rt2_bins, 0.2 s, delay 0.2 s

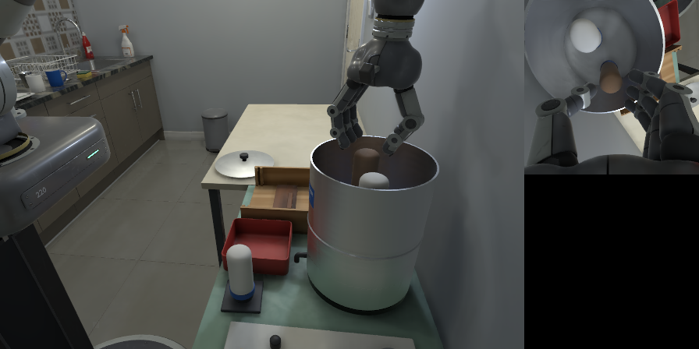R 654 210 305, -6 3 -100, -86 51 7, 52, tips 0 -38 176, 30 36 178, 0 37 178, -30 36 178. Base. Camera 537 -372 547, -14 86 -49, 99 13 -4

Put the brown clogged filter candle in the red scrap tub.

0 127 128 128 128 128 52 168 128 128 128 128 128 128 128 128 128 128 128 128 128 128 128
